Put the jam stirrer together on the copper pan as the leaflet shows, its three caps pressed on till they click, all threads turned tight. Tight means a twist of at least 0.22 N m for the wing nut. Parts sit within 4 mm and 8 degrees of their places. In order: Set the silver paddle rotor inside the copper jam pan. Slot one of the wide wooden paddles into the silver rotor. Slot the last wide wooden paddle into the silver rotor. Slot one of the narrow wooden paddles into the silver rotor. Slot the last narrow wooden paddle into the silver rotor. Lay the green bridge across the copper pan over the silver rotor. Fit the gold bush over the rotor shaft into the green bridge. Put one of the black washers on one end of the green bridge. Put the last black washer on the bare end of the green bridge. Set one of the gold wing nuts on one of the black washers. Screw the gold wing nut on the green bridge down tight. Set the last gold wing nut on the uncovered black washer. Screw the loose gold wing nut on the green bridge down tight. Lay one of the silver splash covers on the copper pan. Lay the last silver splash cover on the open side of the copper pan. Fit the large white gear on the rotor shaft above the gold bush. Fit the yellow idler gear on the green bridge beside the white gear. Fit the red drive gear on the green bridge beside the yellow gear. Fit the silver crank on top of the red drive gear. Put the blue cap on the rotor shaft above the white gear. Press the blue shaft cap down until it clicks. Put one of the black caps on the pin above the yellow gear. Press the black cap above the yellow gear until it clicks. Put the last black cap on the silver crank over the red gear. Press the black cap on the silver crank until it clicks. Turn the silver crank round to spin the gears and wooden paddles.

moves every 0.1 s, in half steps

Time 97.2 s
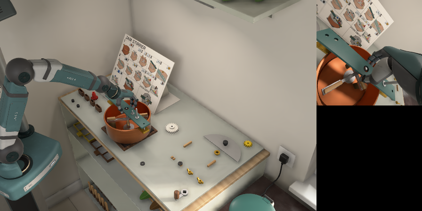C540 R454778579503600498580499561042t515518624i524574625m506575625e371678516

R499498502500498500500t504532491i498482496m500484496
R499504502
R500510500
R500512500500500500500
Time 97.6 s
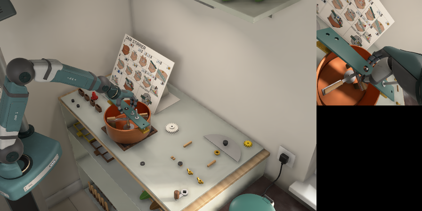C540 R454779579503600498579499561042t516517625i524574625m507574626e372679517

R500512500
R498508499
hold
hold
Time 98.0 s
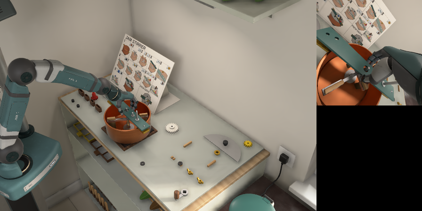C540 R454781579503600498579499561042t516517625i524574625m507574626e373679517

hold
R500496500
hold
R500494500
R497496501
R496496498
hold
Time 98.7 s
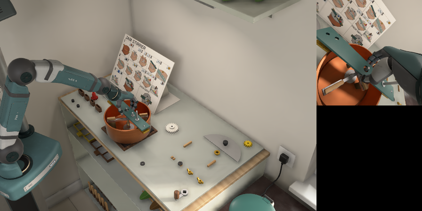C540 R454781579503600498579499561042t516517625i524574625m507574626e372679517

R501498498
R503498499
hold
R500498500
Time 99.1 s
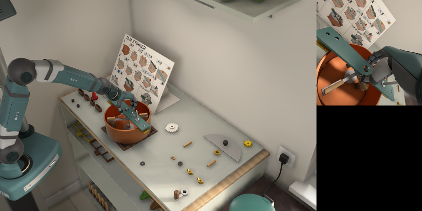C540 R455781579503600498579499561042t516517625i524574625m507574626e373679517

hold
R498500499
R498500499t502532491m500485495
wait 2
R501496503
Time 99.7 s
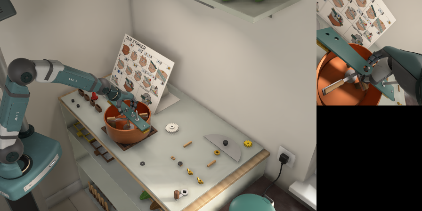C540 R454781579503600498579499561042t516517625i524574625m507574626e373679518

R501494503
R499494502
R496496500
R495496497
